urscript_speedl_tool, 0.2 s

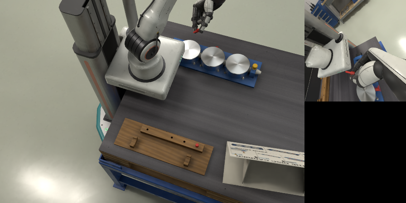R 100 1399 1045, -26 38 -89, -71 55 44, 0, tips 22 51 176, 23 82 179, 10 63 90, -14 61 80, -31 59 73. Base. Camera 1748, -8 90 43, 100 9 0

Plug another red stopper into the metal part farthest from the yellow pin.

speedl(in_tool([-0.076, 0.096, -0.062, -0.02, -0.61, -0.34]), a=5)
rq_move(255)
set_thumb([0.000, 0.012, -0.006])
set_index([0.001, -0.013, -0.007])
set_middle([0.000, 0.000, 0.000])
set_ring([0.000, 0.000, 0.000])
set_little([-0.003, 0.005, -0.006])
set_base([0.000, 0.000, 0.00])
